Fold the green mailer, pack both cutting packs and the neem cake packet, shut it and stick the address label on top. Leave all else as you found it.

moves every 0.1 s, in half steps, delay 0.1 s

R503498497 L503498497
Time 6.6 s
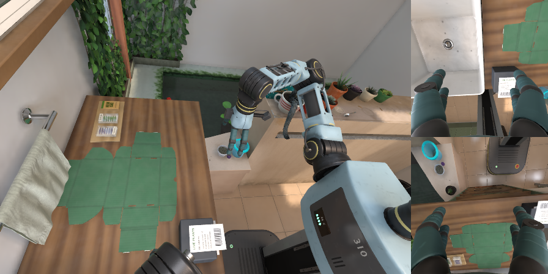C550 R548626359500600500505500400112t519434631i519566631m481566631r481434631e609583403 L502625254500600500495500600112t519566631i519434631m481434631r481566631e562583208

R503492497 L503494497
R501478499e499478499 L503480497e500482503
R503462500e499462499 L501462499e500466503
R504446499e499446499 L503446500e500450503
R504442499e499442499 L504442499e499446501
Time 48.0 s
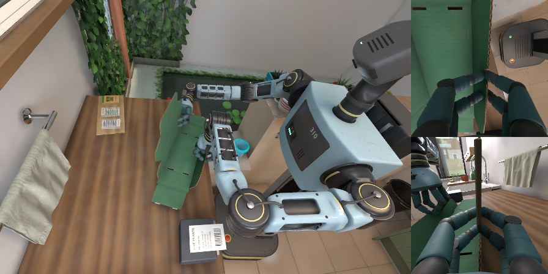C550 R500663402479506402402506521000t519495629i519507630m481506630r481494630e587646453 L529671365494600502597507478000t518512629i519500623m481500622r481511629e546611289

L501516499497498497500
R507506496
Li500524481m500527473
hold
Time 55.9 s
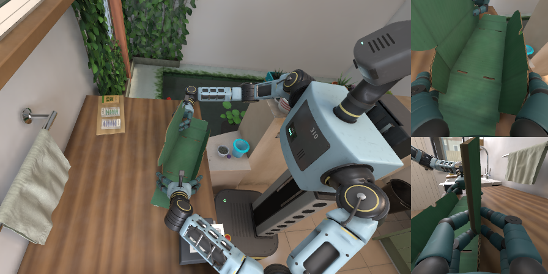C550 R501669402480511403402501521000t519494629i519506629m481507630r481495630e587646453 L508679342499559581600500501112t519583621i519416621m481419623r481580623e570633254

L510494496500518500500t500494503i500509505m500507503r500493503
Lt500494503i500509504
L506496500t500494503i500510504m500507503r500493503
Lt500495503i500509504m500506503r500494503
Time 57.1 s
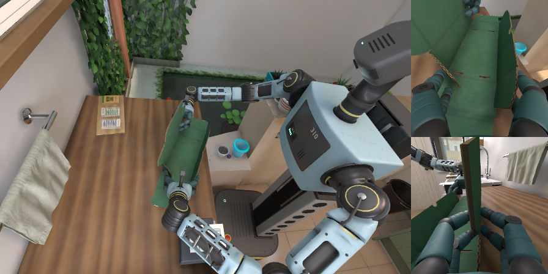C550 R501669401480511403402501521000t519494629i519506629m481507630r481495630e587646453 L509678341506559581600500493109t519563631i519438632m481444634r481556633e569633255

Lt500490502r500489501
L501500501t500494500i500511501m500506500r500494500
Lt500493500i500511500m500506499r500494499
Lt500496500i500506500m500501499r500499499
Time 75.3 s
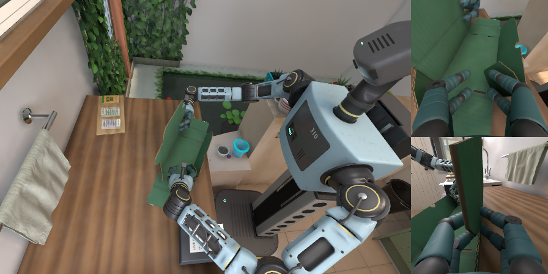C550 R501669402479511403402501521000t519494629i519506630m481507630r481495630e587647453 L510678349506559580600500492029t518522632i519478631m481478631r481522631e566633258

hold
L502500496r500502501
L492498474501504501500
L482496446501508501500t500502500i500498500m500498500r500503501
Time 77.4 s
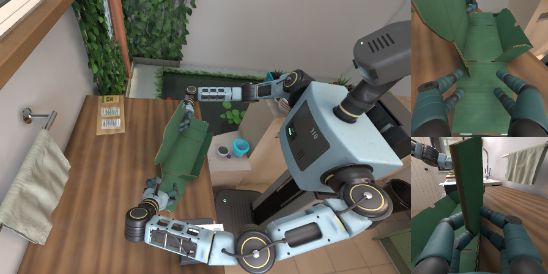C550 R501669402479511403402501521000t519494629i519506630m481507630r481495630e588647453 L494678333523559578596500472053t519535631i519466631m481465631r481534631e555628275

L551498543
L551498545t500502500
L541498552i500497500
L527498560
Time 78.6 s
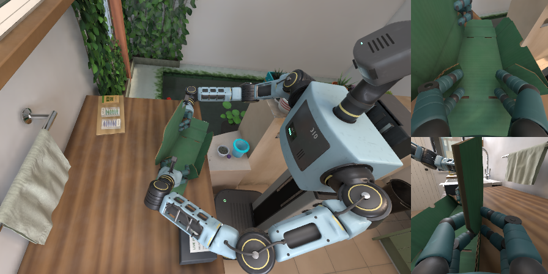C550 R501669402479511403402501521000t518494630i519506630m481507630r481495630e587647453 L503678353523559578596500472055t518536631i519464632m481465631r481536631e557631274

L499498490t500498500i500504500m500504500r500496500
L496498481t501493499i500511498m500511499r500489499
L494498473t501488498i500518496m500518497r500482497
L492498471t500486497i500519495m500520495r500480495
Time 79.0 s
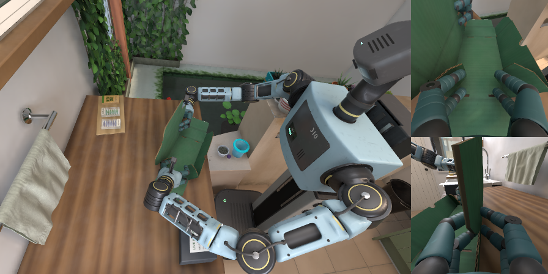C550 R501669402479511403402501521000t518494630i519506630m481507630r481495630e587647453 L503678352523559578596500472044t519531631i519471631m481470631r481530631e557631274

L491494470499500501500t500487497i500517495m500518495r500482495
L491492467496500501500t500491499i500510498m500511498r500489498
L489482456493500501500t500497500i500501501m500502501r500498501
L487474446489502505500t500500502i500498503m500498503r500502503
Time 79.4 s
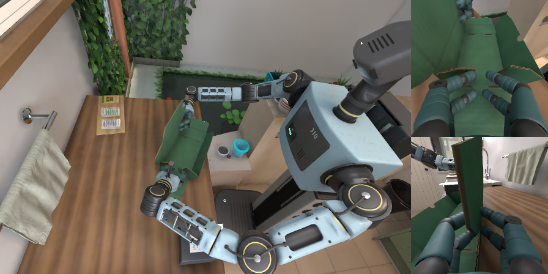C550 R501669402479511403402501521000t518494630i519506630m481507630r481495630e587647453 L501677347522560577596500472012t519517628i519489626m481489626r481511627e557631272

L492466439485516514500t500505502i500490504m500490504r500510504
L500464442481532523500t500504502
L511466454478552535500i500493502e480454494
L521466467475568543500t500501501
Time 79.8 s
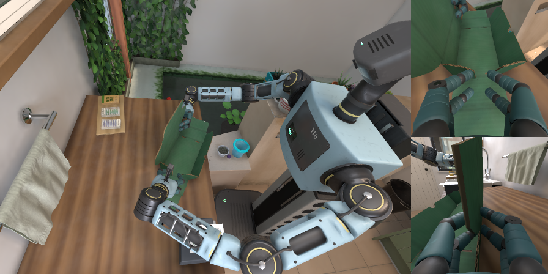C550 R501669402479511403402501521000t518494630i519506630m481507630r481495630e587647453 L500673338524567570593506463024t519521630i519481630m481481630r481519630e556627269

L523464484473578547500
L521460496472582549500t500501500
L515458508470584547500
L509458516470584547500
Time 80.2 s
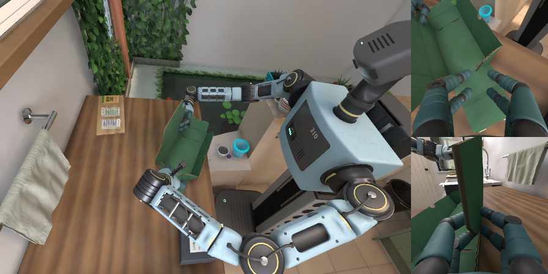C550 R501669402479511403402501521000t518494630i519506630m481507630r481495630e587647453 L503667335529583548566519428026t519521631i519479631m481479631r481521631e553619269

L504460524470584547500
L500464533470584547500e473450547
L497474544470584547500e477454552
L498486551472582546500i500499500m500499500r500501500e479460556
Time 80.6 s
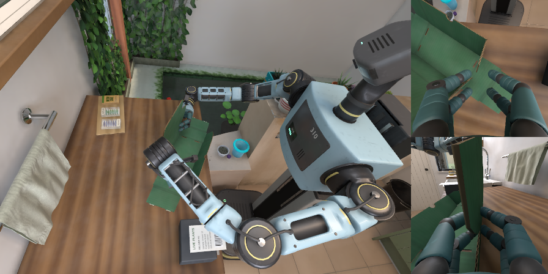C550 R501669402479511403402501521000t518494630i519506630m481507630r481495630e587647453 L504662339521595521522517404027t519522631i519479631m481479631r481521631e549612274

L501500554473576542500
L506508550476566536500
Rt501524486m500458457r500542452 L506508536485546525500
hold
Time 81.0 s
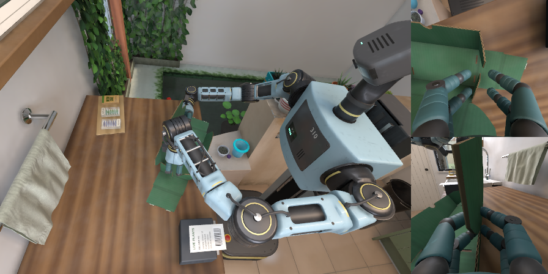C550 R501669402479511403402501521000t518494630i519506630m481507630r481495630e587647453 L503662347504600502479503402028t519522631i519478631m481478631r481522631e546607283

hold
hold
hold
R503502497506500500500t500522488i500465476m500459461r500541456 L504522496t500501500i500499500m500499500r500501500
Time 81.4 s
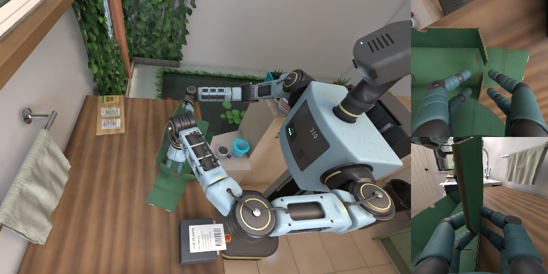C550 R501669402479511403402501521000t519494630i519506630m481507630r481495630e587647453 L503662348500600500472500404028t519522631i519478631m481478631r481522631e546606284

R504502496507500502500t500516492i500472484m500464470r500537465 L506542492t500500501i500501500m500501500r500499500
R504504496507500504500t500512495i500480490m500469477r500531475 L504558493t500496499i500506499m500506499r500494499
R507504496t500509496i500483492m500473481r500526480 L504560496t500496500i500504500m500504500r500496500
Rt500508497i500485494m500476484r500523484 L504548502t500497499i500504499m500504499r500496499
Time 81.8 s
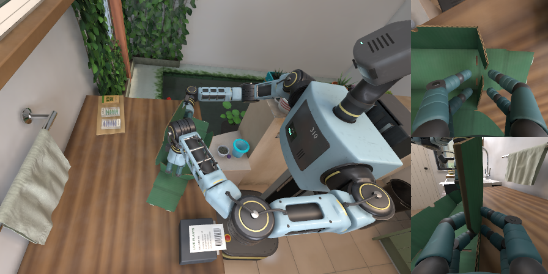C550 R501669402479511403402499521000t519494630i519507630m481507630r481494630e588647453 L504668348500600500472500404024t519521631i519480630m481480631r481520631e547609284

R504504496t500507498i500487495m500478487r500521487 L504532504t500497501i500502501m500502501r500498501
R503504497506500500500i500488495m500480488r500519488 L504518504t500498499i500503499m500503499r500497499
Rt500506498i500489496m500482490r500518490 L504510504t500495499i500508498m500508498r500492498
Ri500490496r500517490 Lt500494498i500509497m500509497r500491497
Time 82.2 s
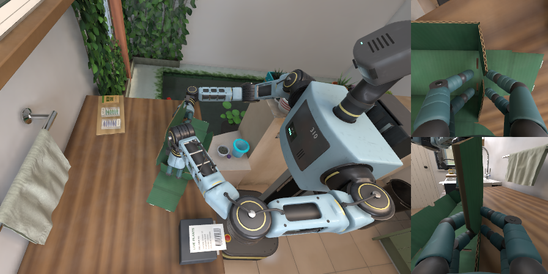C550 R502669402479511403402498521000t519493631i519507630m481507630r481494630e588647454 L504674349500600500472500404018t519517631i519483630m481484630r481517630e547612285

Rm500484491r500516491 Lr500492498
Ri500491496 Lt500496499i500505499m500505499
Rt500505498m500484492r500515492 Lt500497499i500504499m500504499r500495499
Ri500491497m500485492 Lt500497499
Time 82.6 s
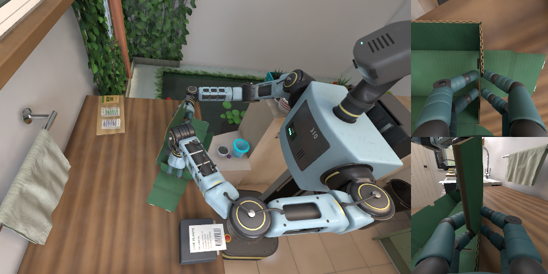C550 R502669402479512403402498521000t519493631i519507630m481507630r481494630e588647454 L504674349500600500472500404004t519512629i519491628m481492628r481509628e547612285

L499504499i500503499m500504499r500495498
L493514501t500497500i500503500
Rr500514492 L489522502m500504499
L484530504i500503499m500505498r500495498
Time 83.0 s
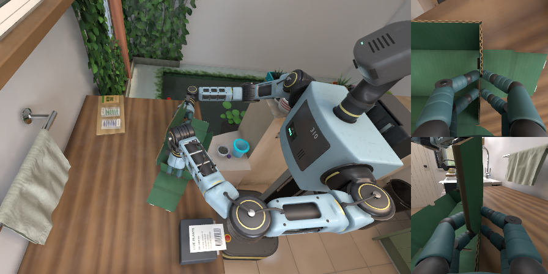C550 R502669402479512403402498521000t519493631i519508631m481508630r481494630e588647454 L504675349500600500472500404000t519510629i519494628m481492628r481508628e547612286

L481534504t500497499i500505498m500507498r500494498
L480536505
L483534505i500504498
L487528504
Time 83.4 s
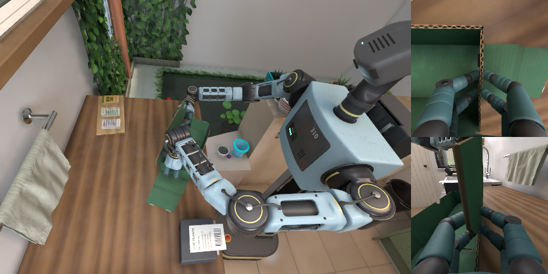C550 R502669402479512403402498521000t519493631i519507631m481508630r481493630e588647454 L501680350500600500472500404000t519510629i519494628m481493628r481508628e547614289

L490520501
hold
hold
hold
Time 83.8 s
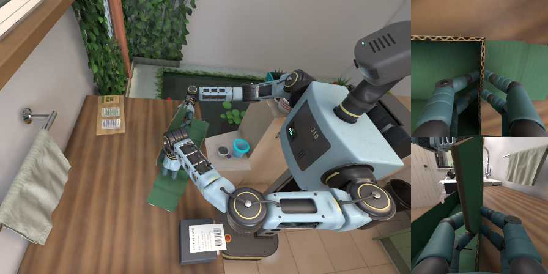C550 R502669401479512403402498521000t519493631i519507631m481508630r481493630e588647454 L500682351500600500472500404000t519510629i519494628m481493628r481508628e547616292

hold
R500502497t500503499i500496499m500493497r500507497 Lt500489495i500515492m500517491r500483491
R500500497t500501500i500501500m500501500r500501500 L499502499t500483491i500523486m500525484r500474485
Rt500498500i500502500m500502500r500498500 Li500523485m500525483r500474484
R501496501t500499500i500501500m500501500r500499500 Lt500483490i500524484m500526482r500473483
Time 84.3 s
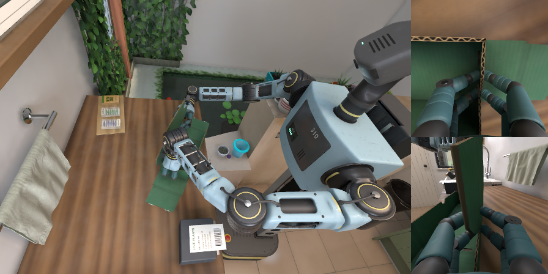C550 R502669401479513403402498521000t519492631i519508631m481509631r481492631e588647454 L500682351500600500472500404000t519508629i519495627m481494628r481507628e547616292

R505492526t500497500i500502500m500502500r500498500 Li500524483m500527481r500473482
R513488554t500499500i500500499m500500499r500500499 Lt500482489i500525482m500527480r500472481
R518486577t500487500i500512500m500512500r500488500 Li500526481m500528479r500471480
R520486588t500494500i500506500m500505500r500494500 Lt500481488i500527480m500529478r500470479
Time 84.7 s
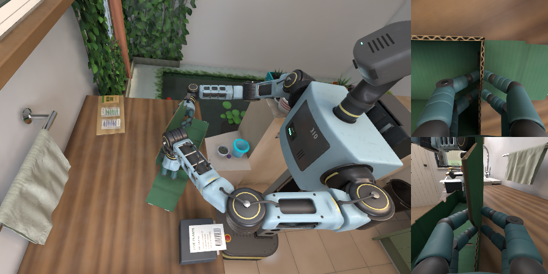C550 R503668406479513403402498521004t519490631i519510631m481510630r481491631e589646455 L499682351500600500472500404000t519508628i519495627m481494628r481507628e547616292

R520486591t500489500i500512501m500511501r500488501
R521486587t500496500i500505500m500505501r500494500 L503500497t500480488i500528479m500531477r500469478
R522490573507498499500t500486500i500514500m500514501r500485500 L512496483500494500500i500529477m500531475r500468476
R524494552514500498500t500496500i500505500m500505500r500495500 L522492471500488500500t500479487i500530477m500532474r500467475
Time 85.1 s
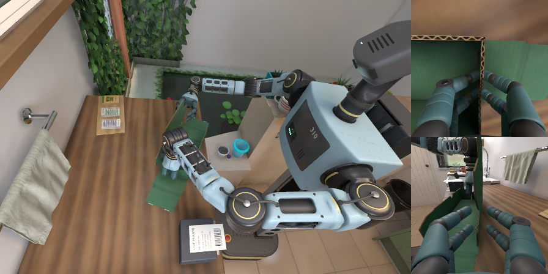C550 R506666421479514403402498521025t519479631i519520631m481520631r481480631e591643459 L499682351500600500472500404000t519508628i519495627m481494628r481507628e547616292

R528500526523500495500t500486500i500515500m500515500r500485500 L525496465500486500500i500531475m500533473r500467474
R535504505530500494500t500497500i500505500m500505500r500496500 L522502468500488500500t499478486m500534472r500466473
R541510491536500491500t500485500i500515500m500516500r500485500e540460542 L515506481t499477485i500532474m500534471r500465472
R546514484538500491500t500497500i500504500m500505500r500496500 Li500533473m500535470r500464471
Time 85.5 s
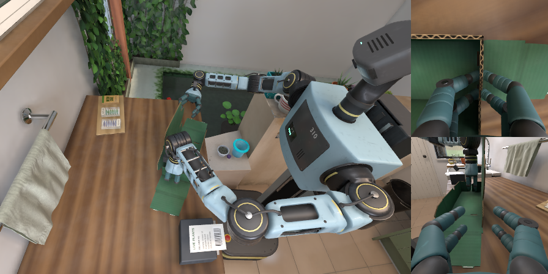C550 R510666425479526406402498521047t519468632i519532631m481531631r481469631e595639464 L502682346500600500479500402000t519508628i519495627m481494628r481507628e548616285

R546516482540500490500t500486500i500515500m500515500r500485500
R546516479540500490500t500496499i500505499m500505499r500494499
R549516479539500488500t500484499i500516499m500516499r500484499
R550516480536500491500t500477499i500524499m500524499r500476499
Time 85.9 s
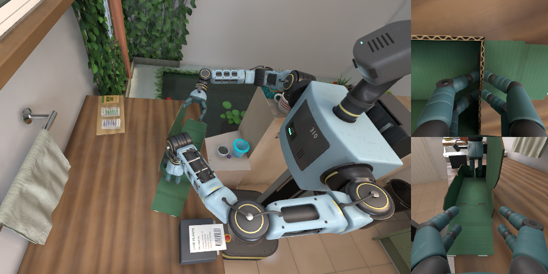C550 R517670423481547414402499521069t519457631i519542631m481543631r481458631e602631471 L503682346500600500479500402000t518508628i519496627m481494628r481507628e548616284

R539512486524500494500t500479500
R524506491514500498500t500486500
hold
Ri500502500m500502500r500498500
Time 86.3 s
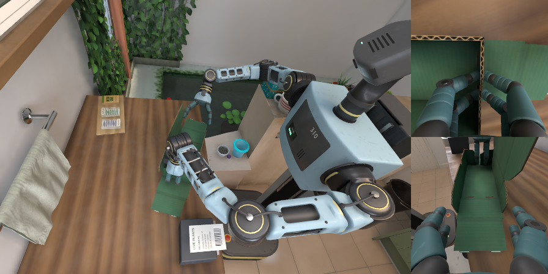C550 R522672421482558421402500521112t519434631i519565631m481565631r481435631e606624475 L503682346500600500479500402000t518508628i519496627m481494628r481507628e548616284

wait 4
R500500500
hold
hold
hold
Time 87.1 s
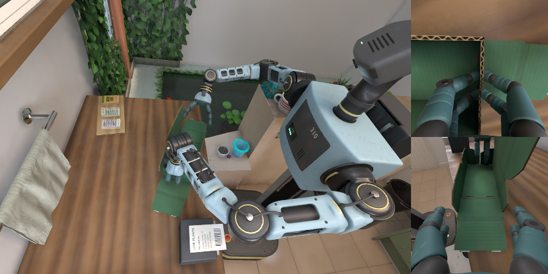C550 R522672421483559421402500521112t519433631i519566631m481566631r481434631e606624475 L503682346500600500479500402000t518508628i519496627m481494628r481507628e548616284

hold
Rt499496497i500505498m500505498r500495498
Rt499486492i500514493m500514493r500485493 Lt500477485m500535468r500465471
Rt500477486i500523486m500523486r500477486
Rt500477484i500524484m500524484r500476484
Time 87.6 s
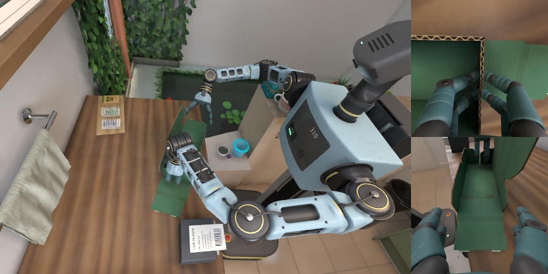C550 R522672421483559421402500521112t518426627i519573628m481573628r481427628e606624475 L503682346500600500479500402000t518508628i519496627m481494628r481507628e548616284

Rt500484488i500518487m500518487r500483487
hold
hold
Lm500534468
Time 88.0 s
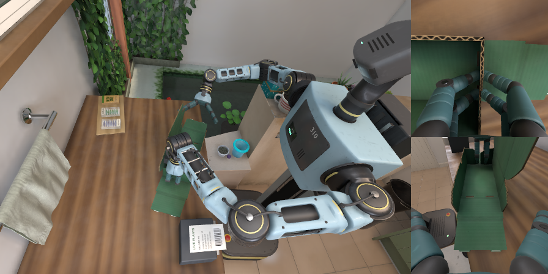C550 R522672421483559421402500521112t518405613i519594613m481594613r481407614e606624475 L503682346500600500479500402000t519508628i519496627m481495628r481507628e548616284

R502500496t500506504i500495504m500495504r500504503 Lm500535469
R499506487t500503502i500496503m500496503
R498514477t500505503i500495503m500495503r500505503
R494520470t500505503m500497501r500506503
R494522464t500506503i500491505m500490505r500506503
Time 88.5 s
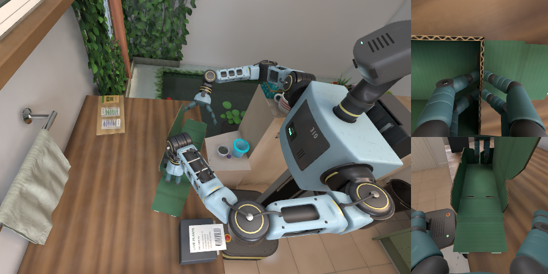C550 R522673420483559421402500521112t518410616i519590616m481591616r481411617e606625475 L503682346500600500479500402000t519508628i519496627m481495628r481507628e548616284

R491522459t500506503i500494503m500494503r500506503
R492520450t500505503i500494503m500494503r500505503
R489514439t500506504i500495503m500494504r500505504
R488508432t500503502i500497502m500498502r500502502
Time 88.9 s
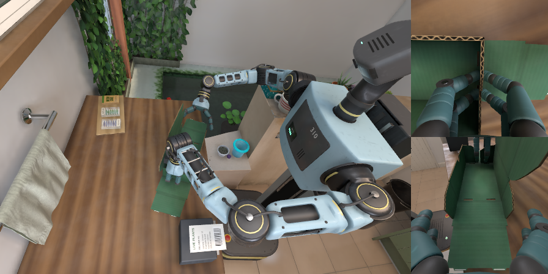C550 R520677414483559421402500521112t518418621i519582621m481582621r481419621e604629472 L503682346500600500479500402000t519508628i519496627m481495628r481507628e548616284

R490504446t500504502i500494503m500494503r500505503
Rt500502501i500497502m500498501r500502501
Rt500503502i500495503m500495503r500507504
R502498496t500506504i500491505m500490505r500512506
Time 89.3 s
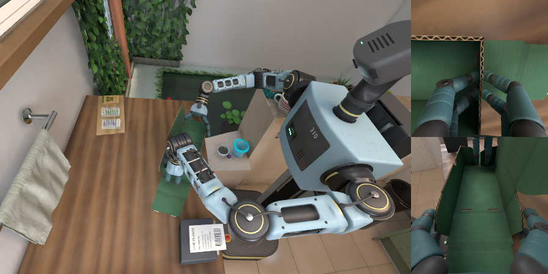C550 R518678406483559421402500521112t518423624i519578623m481577624r481423624e601633470 L503682346500600500479500402000t519508628i519496627m481495628r481507628e548616284

Rt500510505i500486506m500485507r500517507
Rt500510504i500486506m500485506r500516506
Rr500511503
Rt500518506i500475507m500475505r500522504
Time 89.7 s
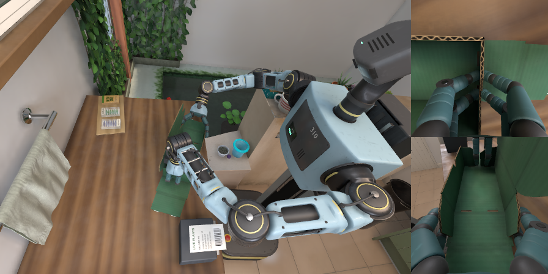C550 R518678405483559421402500521112t518431628i519568628m481565630r481436630e601633469 L503682346500600500479500402000t519508628i519496627m481495628r481507628e548616284

Rt500520505i500475506m500477504r500524503
Rt500518504
Rt500513501i500483502m500488500r500514500
Rt500506500i500492500m500499499r500501499
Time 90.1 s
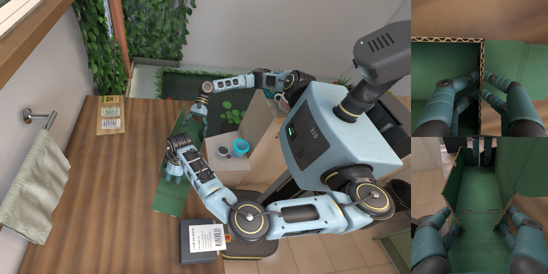C550 R518678405483559421402500521090t518446633i519553634m481543635r481458634e601633470 L503682346500600500479500402000t518508628i519496627m481495628r481507628e548616284

Rt500502499i500498498m500506498r500494498
Rt500503499i500497498m500505498r500495498
Ri500496499r500498499
Rt500505500i500494500m500499499r500501499
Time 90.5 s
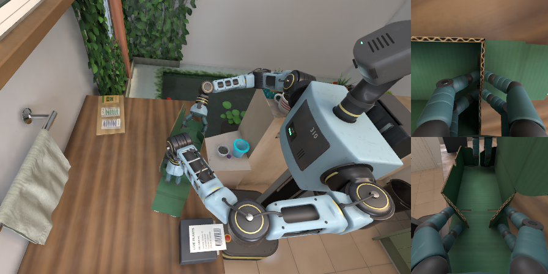C550 R518678405483559421402500521085t518449632i519550632m481543633r481458633e601633469 L503682346500600500479500402000t518508628i519496627m481495628r481507628e548616284

Rt500506500i500492500m500497499r500503499
Rt500507500i500491500m500497499r500503499
Rt500507500i500491500m500496500r500504500
Rt500508500i500490500m500496500r500504500
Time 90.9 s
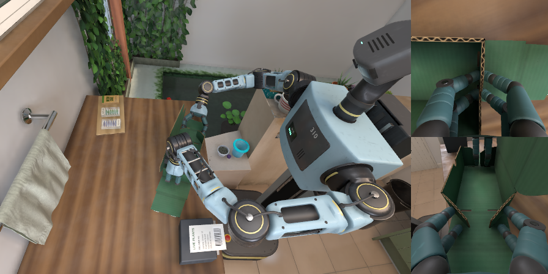C550 R518678405483559421402500521080t518452631i519548632m481541632r481460632e601633469 L503682346500600500479500402000t518508628i519496627m481495628r481507628e548616284

Rt500508500i500489500m500495500r500505500
Rt500508499i500489499m500495499r500505499
Rt500508500i500489499m500495499r500505499
Rt500508500i500489499m500494499r500506499
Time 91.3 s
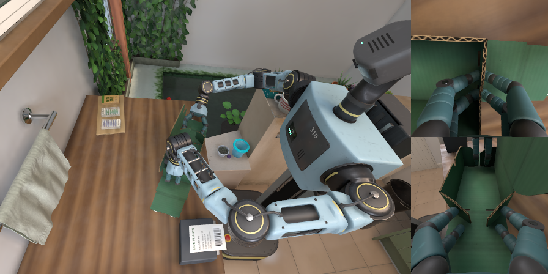C550 R518678405483559421402500521069t518458631i519543632m481537632r481465632e601633469 L503682345500600500479500402000t518508628i519496627m481495628r481507628e548616284

Rt500508500i500489499m500494499r500506499
Rt500508499i500489499m500493499r500506499
Rt500508499i500490499m500494499r500506499
Rt500508499i500491499m500494499r500506499
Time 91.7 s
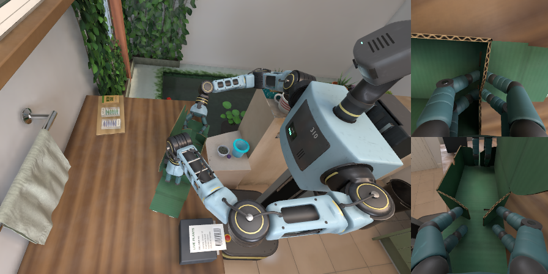C550 R518678405483559421402500521053t518465631i519535631m481531631r481471630e601633469 L503682345500600500479500402000t518508628i519496627m481495628r481507628e548616284

Rt500507499i500491499m500494499r500506499
Rt500506500i500491499m500495500r500506500
Rt500505500i500492499m500495500r500505500
Rt500505500i500492499m500496500r500505500
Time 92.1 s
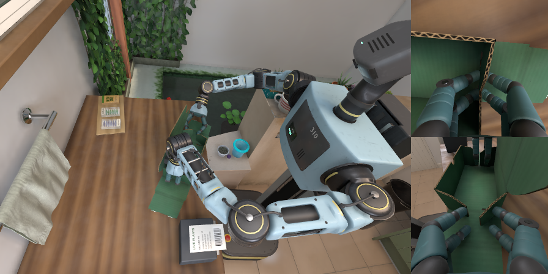C550 R518678405483559421402500521040t518473630i519529630m481524630r481477629e601633469 L503682345500600500479500402000t518508628i519496627m481495628r481507628e548616284

Rt500505500i500492499m500496500r500504500
Rt500503500i500495500m500498500r500501500
Rt500502500 Lt501477486m500535468
Rt500494501i500506501m500508501r500490501 L501500499
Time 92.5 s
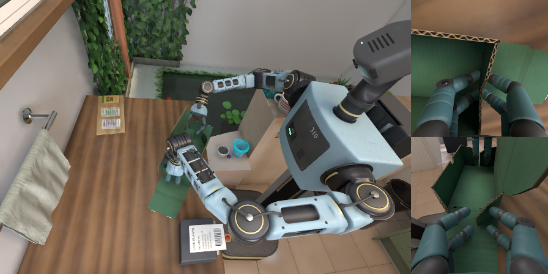C550 R518678405483559421402500521029t518478630i519523630m481520630r481482629e601633469 L503682345500600500479500402000t518508628i519496627m481495628r481507628e548616284

hold
Ri500507501r500492501
Ri500505501m500504501r500496501
hold
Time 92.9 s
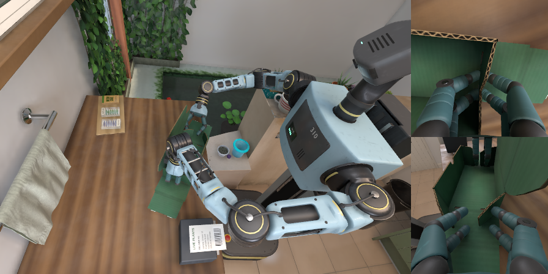C550 R518678405483559421402500521039t518473631i519528631m481526630r481474630e601633470 L503682345500600500479500402000t519508628i519496627m481495628r481507628e548616284

R505498509500504500500t500499500i500503500m500502500r500498500
R516494532500512500500i500502500m500501500r500499500
R528492550500516500500t500492500i500509500m500508500r500492500
R539492559500516500500i500508500
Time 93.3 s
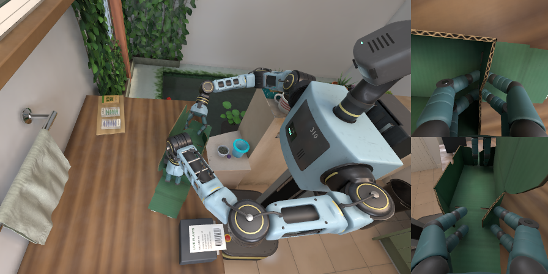C550 R519678407481559421403500524044t518472631i519532631m481529631r481472631e602632470 L503682345500600500479500402000t519508628i519496627m481495628r481507628e548616284

R542494548t500490500i500508500m500510500r500489500
R540500525t500488500i500509500m500512500r500488500e528450523
R534502504i500506500r500490500e517466515
hold
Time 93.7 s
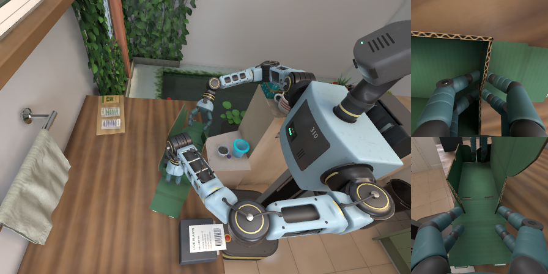C550 R525677415475559423405500530063t518461631i519541631m481538631r481462631e610623476 L503682345500600500479500402000t519508628i519496627m481495628r481507628e548616284

hold
hold
hold
hold
